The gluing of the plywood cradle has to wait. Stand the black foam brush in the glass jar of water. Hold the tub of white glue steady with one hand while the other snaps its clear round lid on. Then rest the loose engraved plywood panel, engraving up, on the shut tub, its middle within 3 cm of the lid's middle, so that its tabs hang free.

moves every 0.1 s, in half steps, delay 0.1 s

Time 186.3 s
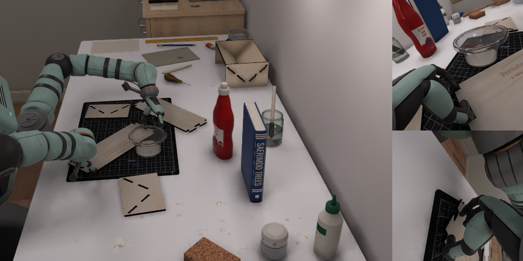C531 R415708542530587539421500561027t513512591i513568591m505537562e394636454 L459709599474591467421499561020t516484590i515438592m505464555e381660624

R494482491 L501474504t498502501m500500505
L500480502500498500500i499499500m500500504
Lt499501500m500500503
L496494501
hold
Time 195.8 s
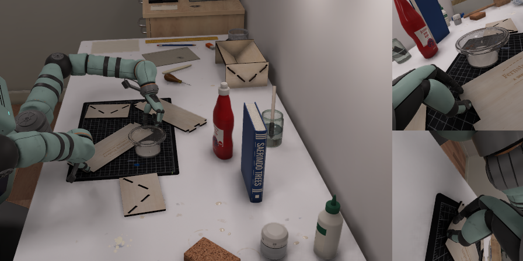C531 R414708541530587540421500561006t512526604i513552604m505537553e394636453 L459708600474591467421500561009t515478604i515450604m505464556e381661624

R498498500t501496500i500505501m500498504 L496498499t498502500i499494500m500500504
R496496501t501486501i500514502m500499508 L496496499t497509501i498484501m500500505
R496494499t501484501i500516502 L496494499t497512501i498483501m500500505
R496496499t501484501i500516501 L493494503500498500500t497513501i498486501m500500504
R494496499502498498500t501493500i500507500m500501502 L491494506t498510500i500495500
Rt500499500i500501500 L493494503500498500500t499503500i500499500
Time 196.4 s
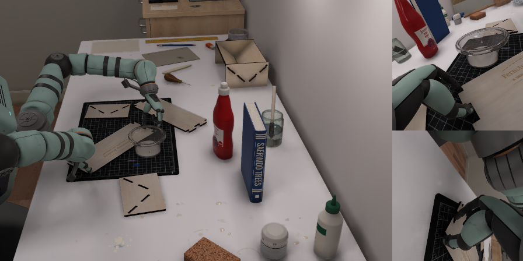C531 R414708541530587539420500561027t513512604i513567606m505536561e394635453 L458708601474591467420499560026t513487605i513433605m505464561e380660624

R496498499500498500500i500498500m500500501 L496498501t500499500
R498502498 L498502498
R500506498 L498504498
R498506498 L498506498t500499500
R498504498 L498504498
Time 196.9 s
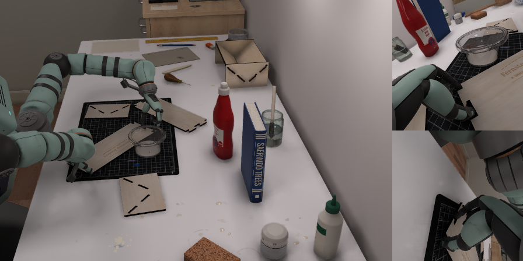C531 R413708541530587540420500559029t513511604i513568605m505537562e394636452 L458709601474591466420499560029t512490605i513432605m505464563e379660624

R498504500 L498504498t500499500
Li500501500
Lt500498500
hold
Rt501503500i501497500 Lt500497500i500503500
Rt500505500i500495500 Lt500495500i500505500
hold
Rt501505500
